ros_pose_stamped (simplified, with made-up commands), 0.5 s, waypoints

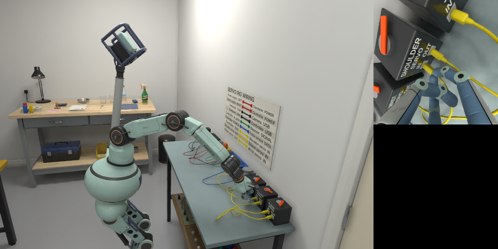R 605 -414 41, 52 -1 -85, -85 1 -52, 13, tips 0 28 101, 8 -2 143, -7 -1 143. Base. Camera -7 -1339 795, 25 92 -32, 97 -25 3
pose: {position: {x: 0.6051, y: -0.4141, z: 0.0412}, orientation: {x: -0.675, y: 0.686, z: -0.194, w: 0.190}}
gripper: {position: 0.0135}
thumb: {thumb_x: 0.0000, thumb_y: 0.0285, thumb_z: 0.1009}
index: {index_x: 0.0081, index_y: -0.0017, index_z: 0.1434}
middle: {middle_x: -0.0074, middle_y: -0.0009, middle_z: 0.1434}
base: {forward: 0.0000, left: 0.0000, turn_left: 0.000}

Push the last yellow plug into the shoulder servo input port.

pose: {position: {x: 0.6045, y: -0.4145, z: 0.0413}, orientation: {x: -0.676, y: 0.687, z: -0.190, w: 0.187}}
gripper: {position: 0.0279}
thumb: {thumb_x: 0.0000, thumb_y: 0.0284, thumb_z: 0.1009}
index: {index_x: 0.0166, index_y: 0.0074, index_z: 0.1462}
middle: {middle_x: -0.0163, middle_y: 0.0080, middle_z: 0.1465}
base: {forward: 0.0000, left: 0.0004, turn_left: 0.000}
